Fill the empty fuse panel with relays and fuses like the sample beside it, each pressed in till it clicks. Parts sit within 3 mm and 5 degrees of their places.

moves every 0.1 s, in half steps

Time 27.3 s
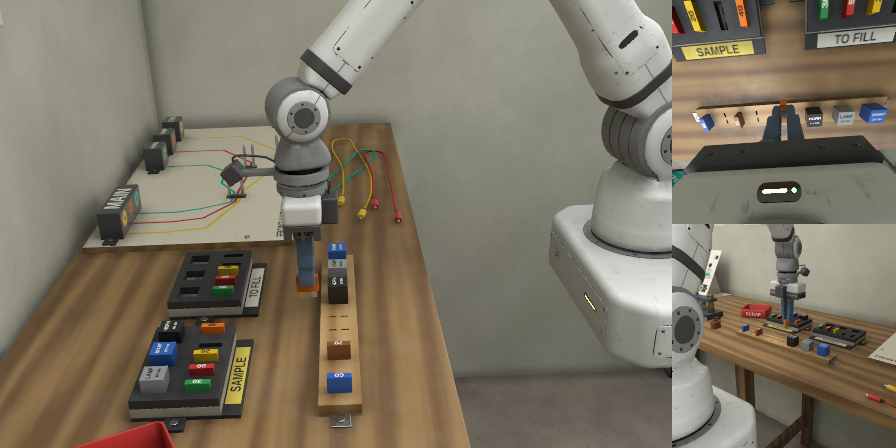C524 R485621472500600499499501600008e554501489

R440500586
R442500586
R442500588
R442500588
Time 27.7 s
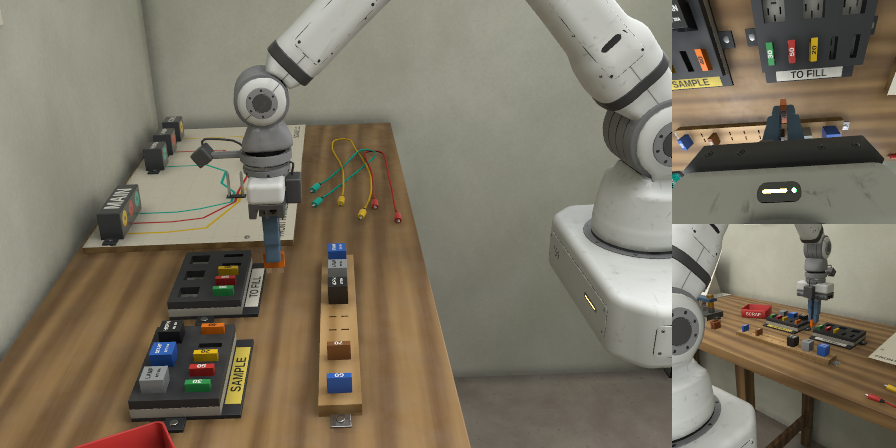C524 R473621490500600499499501600008e547506498

R442500588
R444502585
R446506581502502502500
R454514569
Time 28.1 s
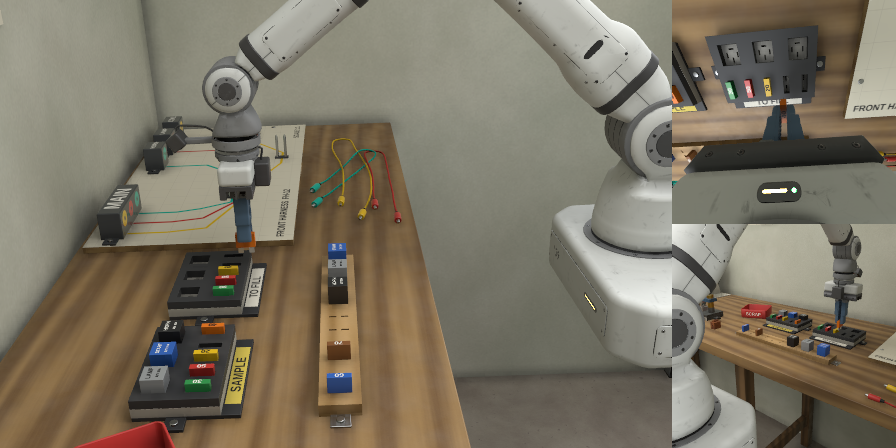C524 R461622508500600499500501600008e539512506

R465522551
R481526529
R492524510
R498514502
